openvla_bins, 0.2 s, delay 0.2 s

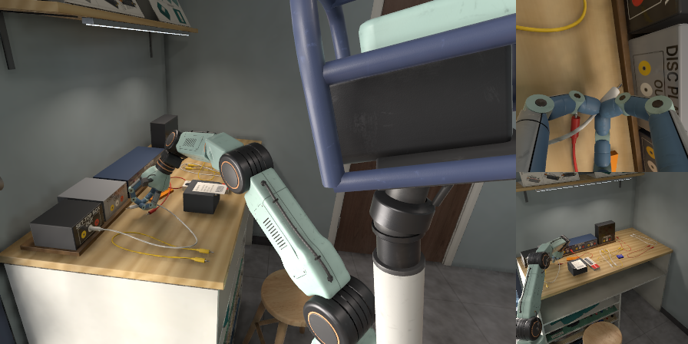R -398 111 1016, -59 80 15, -65 -57 51, 1, tips 0 -10 132, 5 3 130, -9 6 133. Base. Camera 569, 7 -92 -39

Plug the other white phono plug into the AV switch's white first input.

129 115 136 130 134 137 0 128 129 127 127 128 127 130 127 127 128 128 128
